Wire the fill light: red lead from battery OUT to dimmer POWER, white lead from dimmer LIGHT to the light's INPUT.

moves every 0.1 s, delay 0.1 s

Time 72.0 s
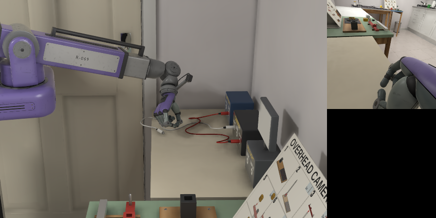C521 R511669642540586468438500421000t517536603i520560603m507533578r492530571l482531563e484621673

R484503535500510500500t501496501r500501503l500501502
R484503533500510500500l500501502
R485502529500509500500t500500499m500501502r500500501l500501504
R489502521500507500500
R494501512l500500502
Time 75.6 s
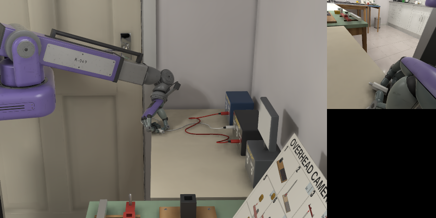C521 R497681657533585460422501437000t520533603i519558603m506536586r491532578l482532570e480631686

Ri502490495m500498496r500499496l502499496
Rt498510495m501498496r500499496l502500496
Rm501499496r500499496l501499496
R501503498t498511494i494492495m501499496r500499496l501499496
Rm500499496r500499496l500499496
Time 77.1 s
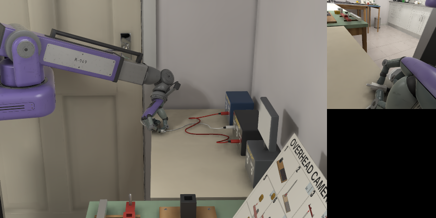C521 R497681657533585460422501437000t519536605i526557603m507532571r492528565l483531557e480631686

R505479490500498500500t501507495i497492495l501500500
R511480478500494500500t501504497i498494497
R517484466499491500500t501505496r500501498
R522487456499488500500t501506496i501492496
R525487450500486500500t501508495i502491495
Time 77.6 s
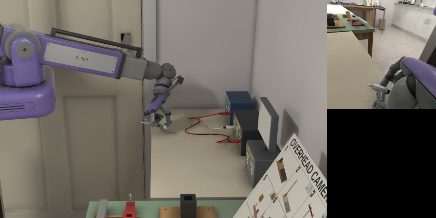C521 R502673649535586462427500432000t518536605i519558604m507532569r492528564l483531556e481624679

R527488448500485499500i502490494
R527488447499485499500t501510494i502489493
R528490446499485499500t501511493i500489493
R528491446499485499500
R528493446499485499500
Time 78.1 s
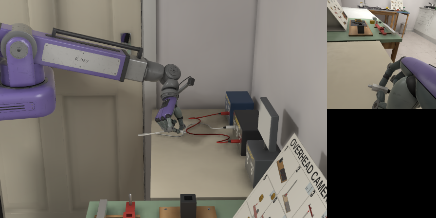C521 R516668624543586472446500416000t517536605i520557604m507532569r492529564l483531556e483619657

R528495446499485499500t502511493
R528498445500486499500
R528500445500486499500
R528502446499485499500
R528503446499485499500
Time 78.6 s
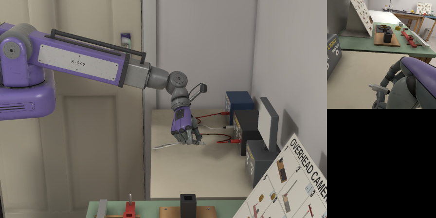C521 R530666598549586484468501405000t517536605i519557603m507532569r492529564l483531556e488618633

R528505446499486499500
R528506446500486498500
R526506451500487498500
R524505457499488499500
R522505470499491499500
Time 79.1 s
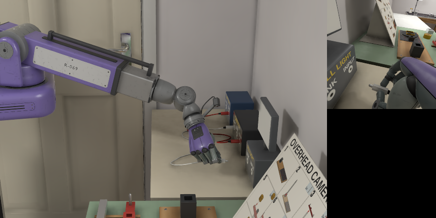C521 R545669572552586497492501400000t517536605i519557603m507532569r492529564l483531556e494621607

R521507481500495499500
R517506492
R513505497t502510493i502491495
R507503499t501507495i501494497
R503501500t501506496i500495498
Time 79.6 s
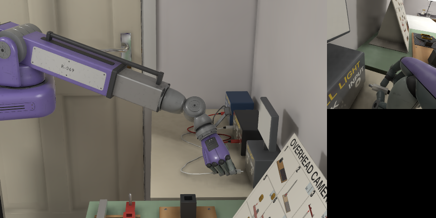C521 R554672563552585501501501400000t517536605i520557603m507532569r492529564l483531556e502624597

hold
Ri501494497l500500501
Rt500505496
hold
hold
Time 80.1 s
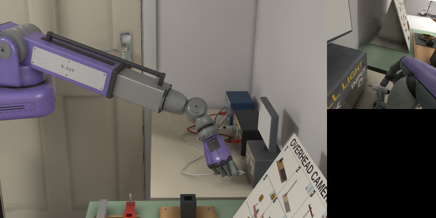C521 R555673563552585501501501400000t518536605i519558605m507532569r492529564l483531556e502625597

hold
R499499501
hold
hold
hold
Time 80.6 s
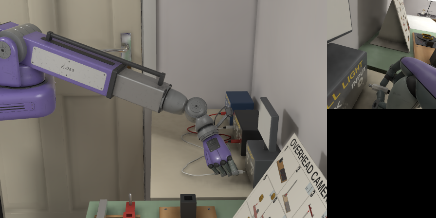C521 R555673563552585501501501400000t518536604i519558605m507532569r492529564l483531556e502625597

R502499500
R505499500
R507499500
R508499500
R507498501500501500500
R506499501
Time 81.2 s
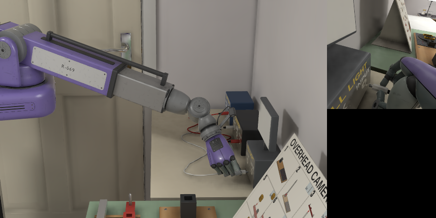C521 R558673563552585501501501400000t518536604i519558605m507532569r492529564l483531556e505625597

R505499500
R504499500
hold
Rt501505497i501492495m500500501
Rt501506497i501491494
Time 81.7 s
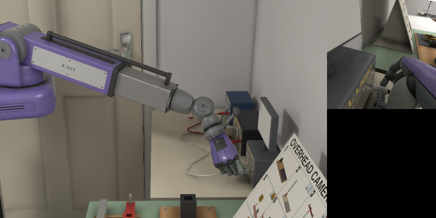C521 R560672564552585500500501400000t517536604i519558605m507532569r492529564l483531556e507625598

Rt501507496
Rt501506497
R501500500t501509495i502490493l501500501
R502499500500502500500t502511494i503488492
R504499500500504500500t502514492i503486491
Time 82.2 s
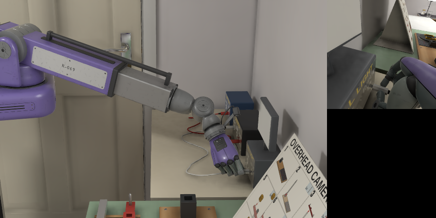C521 R560672564552585500500501400000t517536605i519557604m507532570r492529564l483531556e508625598

R505499500499505500500t503516490i504485489
R506500500500504501500t504518488i504484488
R508500500t504521486i504482487
R509500499500501500500t505523484i504481485
R510501500t506523482i505480484
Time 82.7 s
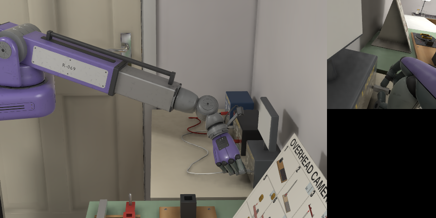C521 R562672564552586497494500400000t515536605i519556602m507532570r492529564l483531556e511625599

R509501500
Rt507523482
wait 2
R503500500
R501500500
R499500500
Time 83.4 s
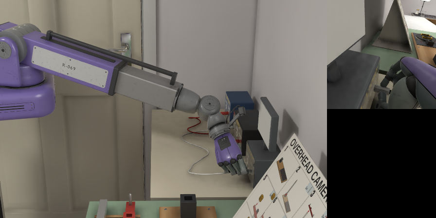C521 R563672564552585497494500400000t514537605i519556603m507532570r492529564l483531556e512625599

R498500500
R498499500
hold
Rt504519485i504483487m500500499r500500498
Rt503515489i503487491m500499498l500500499
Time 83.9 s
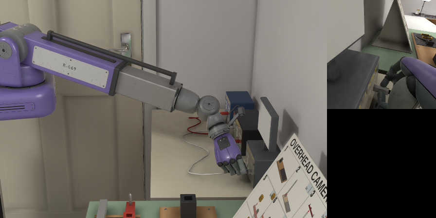C521 R562672564552585497494500400000t515537605i519556603m507532570r492529564l483531556e511625599

Rt503511492i502490494
hold
Rm500501501l501500501
R498499499
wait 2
Rt502510494i502491495
Rt501503498i501497498r499500500
Rt500499500i499500500r500500499l500500499
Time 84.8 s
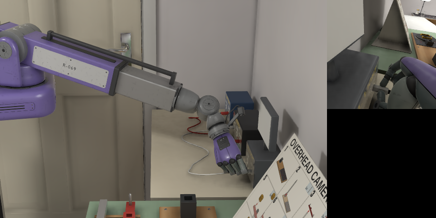C521 R562672564552585497494500400000t516536605i520556603m507533570r492529563l483531555e511625599

Ri498501500r500500499l500500499
Rt500499499i499501500r500500499l501500500
Rt500499499l500500501
Rt500497500i499503500l500500501
Rt500493499i498508501m500500505r500500503l500500504
Rt501491500i498511502m499501510r500501506l500500505
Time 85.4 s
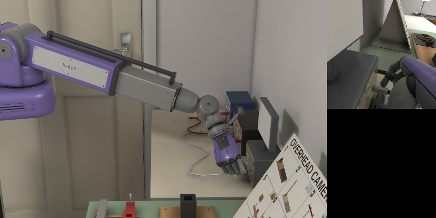C521 R562672564552585497494500400000t516533606i519559604m507533570r492529563l483531555e511625599

Rt501495499i498507501m499501511l500500507
Rt501500499m499502510r499502510l500501510
Rt501502499m500501503l500501506
Ri500499500m500501503r499501507
R498496500m500501503l500501502
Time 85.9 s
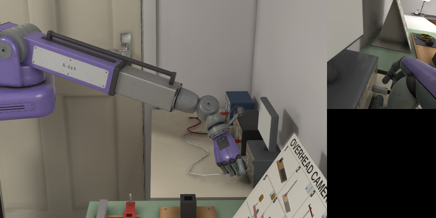C521 R562672564552585497494500400008t517528604i517568605m506534582r492531575l482531566e511625599

R496491500r500501502l500501505
R493484500m500501503
R491479500m500501502
R488474500m500502502
R485471500
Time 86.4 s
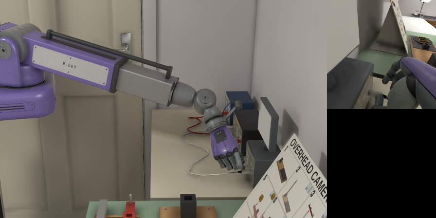C521 R559665564552585497494500400008t518528604i518567605m506535586r491532578l482532570e509620599

R481467499
R479464499
R479466500
R482471500
R488480500
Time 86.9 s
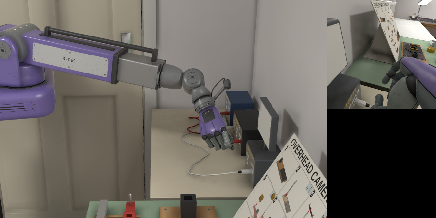C521 R550649563552585497494500400009t518528604i518567605m506536587r491532578l482532570e499606600

R493487500
R497494500
hold
hold
R499499500
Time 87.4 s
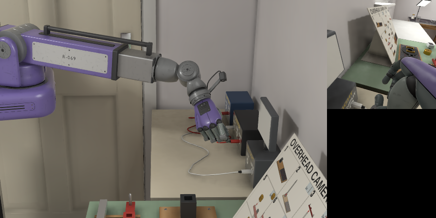C521 R547645563552585497494500400009t518528604i518567605m506536587r491532578l482532570e496601600

hold
hold
hold
hold
hold
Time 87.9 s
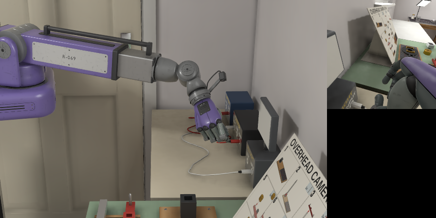C521 R547645563552585497494500400009t518528604i518567605m506536587r491532578l482532570e496601600

done
